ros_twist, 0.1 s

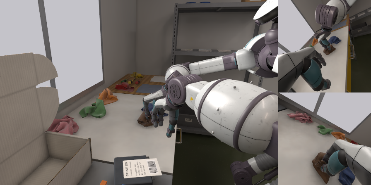R 670 27 847, 5 -1 -100, 91 -40 5, 2, tips 21 45 153, 29 67 155, 6 68 155. L 580 241 910, 6 -8 -100, -61 79 -10, 55, tips 21 -20 153, 30 -96 155, 5 -96 155. Base. Camera 538 893 1273, 21 -93 -31, -97 -23 1

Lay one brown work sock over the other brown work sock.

right_twist: {linear: {x: -0.013, y: 0.005, z: 0.001}, angular: {x: 0.00, y: 0.00, z: 0.00}}
right_gripper: {position: 0.004}
right_thumb: {thumb_x: 0.000, thumb_y: -0.050, thumb_z: 0.015}
right_index: {index_x: -0.002, index_y: 0.039, index_z: 0.011}
right_middle: {middle_x: 0.001, middle_y: 0.020, middle_z: 0.010}
left_twist: {linear: {x: 0.000, y: 0.000, z: 0.000}, angular: {x: 0.00, y: 0.00, z: 0.00}}
left_gripper: {position: 0.055}
left_thumb: {thumb_x: 0.000, thumb_y: 0.000, thumb_z: 0.000}
left_index: {index_x: 0.000, index_y: 0.000, index_z: 0.000}
left_middle: {middle_x: 0.000, middle_y: 0.000, middle_z: 0.000}
cmd_vel: {linear: {x: 0.000, y: 0.000}, angular: {z: 0.00}}
